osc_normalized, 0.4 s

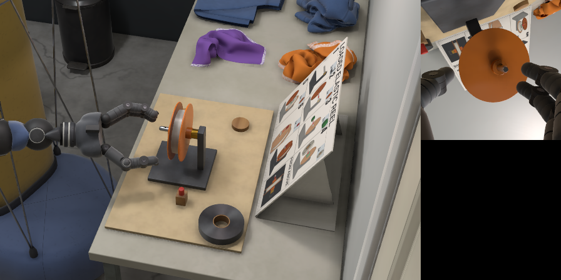R 576 -103 913, 75 65 -12, -55 72 43, 93, tips 0 -64 177, 15 52 178, -15 50 178. Base. Camera 1365 -1050 2097, -39 60 -70, 83 55 1

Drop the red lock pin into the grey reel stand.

[0.052, -0.112, -0.023, -0.306, -0.067, 0.326, 0.21, 0.000, 0.077, 0.000, 0.000, -0.091, 0.000, 0.000, -0.096, 0.001, 0.000, 0.000, 0.000]
